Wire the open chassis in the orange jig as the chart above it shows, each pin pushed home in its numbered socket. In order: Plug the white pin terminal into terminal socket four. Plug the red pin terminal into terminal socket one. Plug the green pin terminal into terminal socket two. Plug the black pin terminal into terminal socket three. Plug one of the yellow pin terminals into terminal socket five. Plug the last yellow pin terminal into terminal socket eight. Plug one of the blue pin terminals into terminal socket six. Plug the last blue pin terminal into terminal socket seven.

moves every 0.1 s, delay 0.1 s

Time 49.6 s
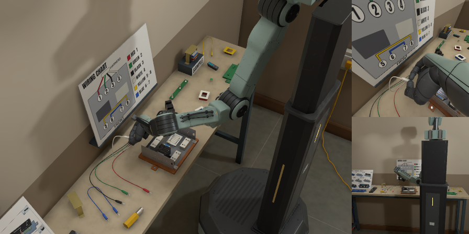C547 R457835532440579490509519598000t523544629i525566631m508554577r487551569e555811559

R507496462504501496500
R507505462503500497500
R508518464503500499500t501505498i500496498
R511529467503500501500t501504498i500497498m500500501
R515534471502500501500t501505498i500496498
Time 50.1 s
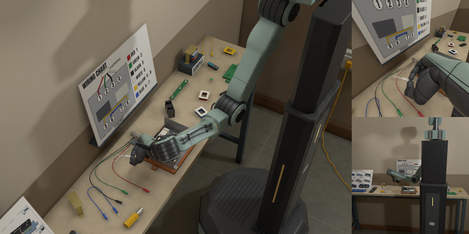C547 R461840512442582497511511599000t523544629i525565631m508554576r487551568e551803545

R521533482502501499500t501505497
R524529492503502498500t501506497i501495497m500500499
R526524503504503495500
R526519510505504493500
R522517508504503494500r500501499
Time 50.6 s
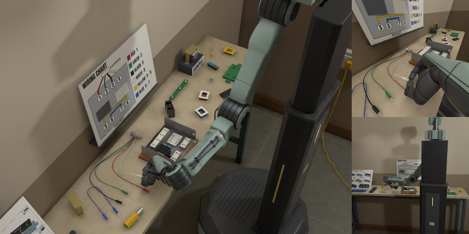C547 R473856506446584506516504599000t523544629i525566631m508554576r487551568e554803541

R515516504502502496500
R508513502501501497500
R502510500t501504498i501497498m500500501r500500501
R500505500t500503499i500498499m500500502r500499502
Rm500499503r500498503
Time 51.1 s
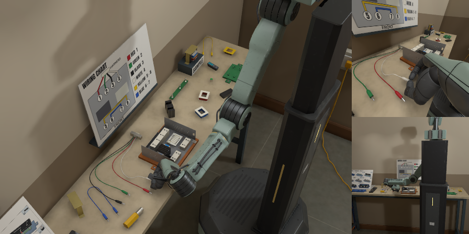C547 R479864508450586510518499598000t523544629i525566631m508554577r487552568e555803541

Rm500499503
Rr500499502
R500501500
R500505500
R500508500
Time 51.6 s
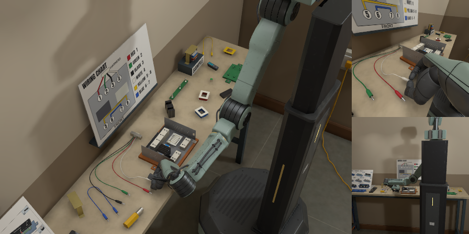C547 R479865508451586510518499598000t523544629i525566631m508553579r487550571e555803540

R500507500
R500505500
R500503500
R500502500
hold
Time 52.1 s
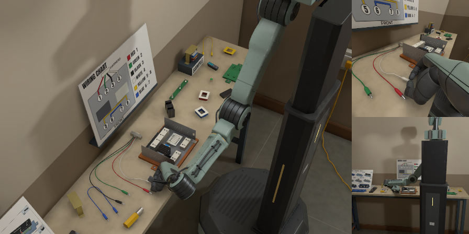C547 R479867508451586510518499598000t523544629i525566631m508553579r487550571e554802540

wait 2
Rt500502499m500500501
Rt500501500i500499500
Rt500499500i500501500m500500499
Rm500500499
Rt500498500i500502500
Rt500498500i500503500m500500502r500500501
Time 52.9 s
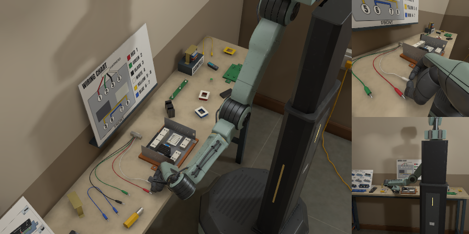C547 R479867508451586510518499598000t523543629i525566631m508553579r487550571e554802540

Rt500495500i499507500m500500505r500499504
Rt500493500i499508500m500500507r500499506
Rt499495500m500500507r500499506
Rr500499504
Rm499500503r500500503
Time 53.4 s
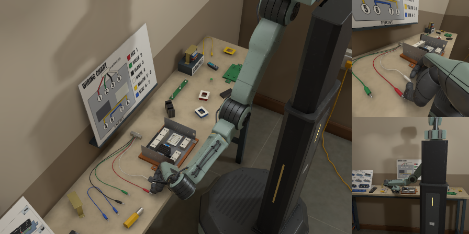C547 R479867508451586510518499598008t523537629i524575631m508552587r487549577e554802540

hold
R500498500r500500501
R500493500m500500501
R500488499500499500500t500501499
R498487496500495499500
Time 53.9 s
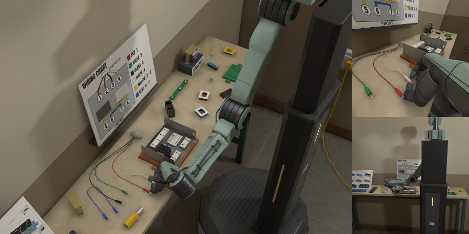C547 R479865508451586509518500598009t522536629i524576631m508552589r487549580e555803541

R497489493500491499500t500501500
R496492491499487498500
R496493489499485497500
R496494489500483497500
R496494489500482497500
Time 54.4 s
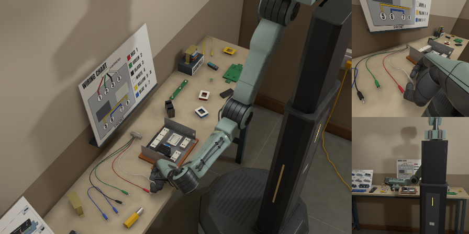C547 R477860503454589498496500600008t522537629i524576631m508552589r487548580e558806544

R496495490500482497500
R496494490501482497500
R497495492501482497500
R497494492501483497500
R497495494501482497500
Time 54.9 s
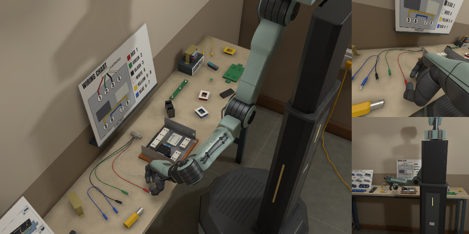C547 R476857497463592485462500593008t522537629i524576631m508552589r487548580e562810549

R497495495501482497500
R497496497501482497500
R497496497501482498500
R497497499501482498500
R497498500500482497500
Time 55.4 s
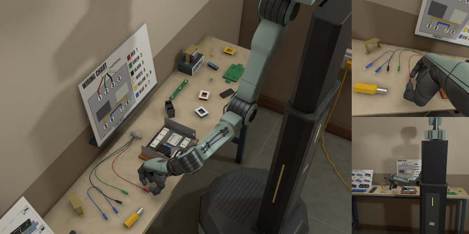C547 R475855494475594477433501574008t522537629i524576631m508552589r487548580e564813556

R496498502500482497500
R496499503499482497500
R496499504499482497500
R496499506498482497500
R496499506497483498500
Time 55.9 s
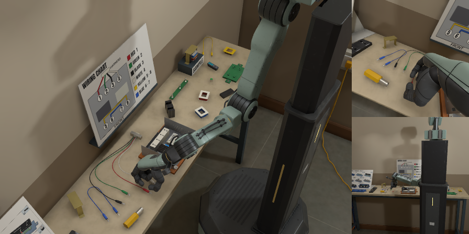C547 R473855495491595470412506546008t522537629i524576631m508552589r487548580e565816564

R496500507497483498500
R495500508497482498500
R495500509497482498500
R495500509497482498500
R495500508497482499500
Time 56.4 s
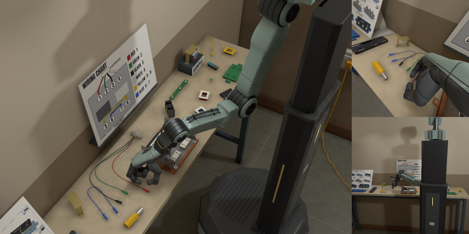C547 R471854499506593465402512513008t522537629i524576631m508552589r487548580e565817571

R495501508497482499500
R495502509497482499500
R494502508497482500500
R494503507498482500500
R495504507499482500500
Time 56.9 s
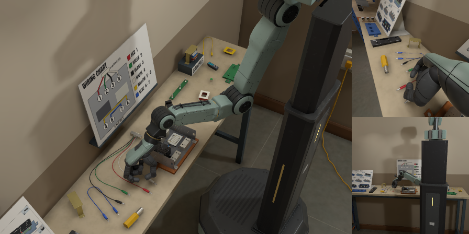C547 R469855504521591465404513474008t522537629i524576631m508552590r487548580e560816574

R496504506500482500500
R497503506500482500500
R497503505499482500500
R497503505499482500500
R498503505499482500500
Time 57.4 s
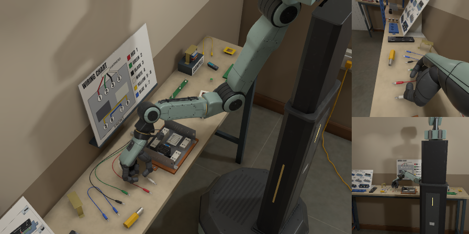C547 R468857507531591473417512446008t522537629i524576631m508552589r487548580e551813574

R498502504499482501500
R498501504498482501500
R499501504498482501500
R499501504497482501500
R500501504496483501500
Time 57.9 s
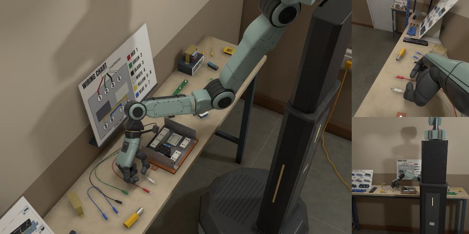C547 R467858510537591483444508418008t522537629i524576631m508552590r487548580e541808573

R501501504496484501500
R501502503496486501500
R501504502497488501500
R503508501498491500500
R503509500498494500500
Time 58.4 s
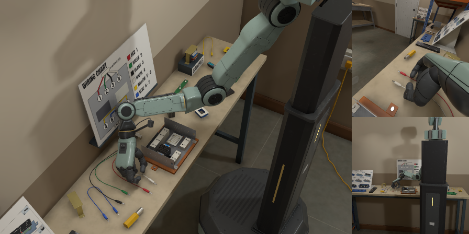C547 R468860511539591487465501406008t522537629i524576631m508552589r487548580e533803573

R502506500
hold
hold
hold
hold
hold
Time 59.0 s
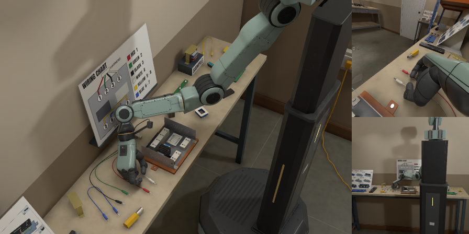C547 R468862511540591487468500405008t522537629i524576631m508552589r487548580e533803573

hold
R502502502500499500500
R503505503500498500500
R504506503500498500500
R504505503
R504505503500498500500
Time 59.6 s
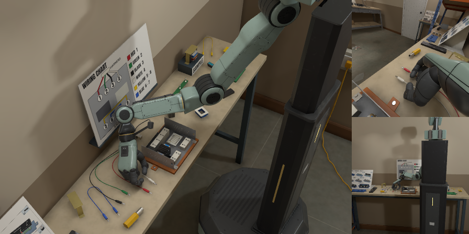C547 R470865512540591488470500404008t522537629i524576631m508552590r487548580e533804573

R503505503
R502505502
R501505500
R503504498
R505502497
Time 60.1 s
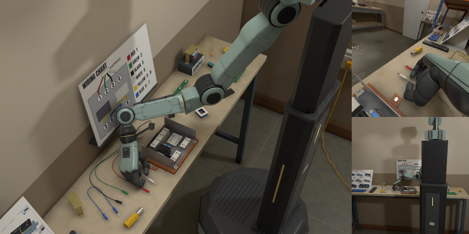C547 R471867513541591488472500404008t522537629i524576631m508552590r487548580e534804573

R507501497
R507500496
R507499496
R506500497
R503501498
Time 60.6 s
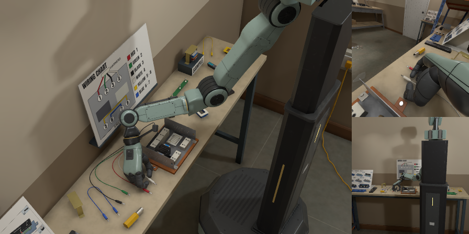C547 R475867511540591489472500404008t522537629i524576631m508552589r487548580e537806573

R501502499
hold
Rt500499500
R500502500i500500499
hold
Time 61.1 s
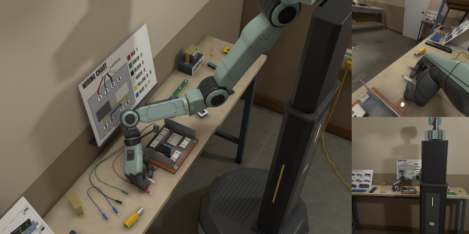C547 R475868511540591488472500404008t523537628i524576630m508552590r487548580e537806573

hold
hold
Rt499502500i500497500
Rt499504500i500496500
Ri500496500
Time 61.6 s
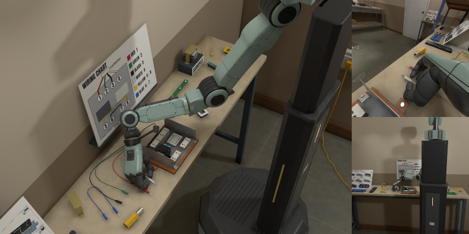C547 R475868511540591489472500404004t522539628i524573630m508552590r487548580e537806573

Ri501495501
hold
Rt500502500i501495500
Rt500503501i500495500
R501502501i500495500
